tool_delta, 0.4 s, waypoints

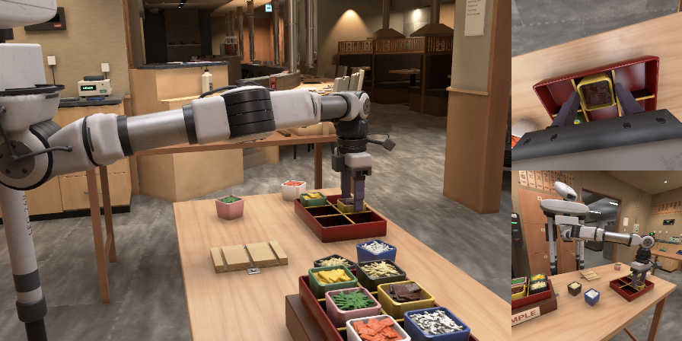R 213 354 1115, 1 100 -1, 20 -1 -98, 65. Base. Camera 405, -1 24 97, 100 3 0

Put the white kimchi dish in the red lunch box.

R495487474500500504510 B500500500
